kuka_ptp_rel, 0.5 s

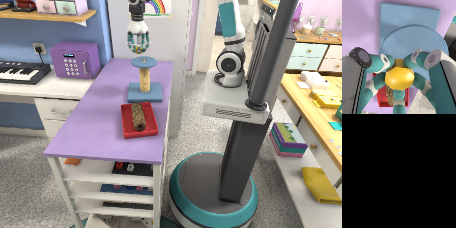R joints 11 10 104 0 66 -160, 539 -93 1072, 1 0 -100, -86 51 -1, 33, tips 0 -24 146, 23 -7 146, 14 20 146, -14 20 146, -22 -7 145. Torso joints 641. Base. Camera 153 1020 1505, 14 -80 -59, -98 -20 4

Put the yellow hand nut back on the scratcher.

PTP_REL {A1 0.37, A2 -3.55, A3 6.31, A4 0.03, A5 -2.87, A6 -4.64}
GRIP(17.7)
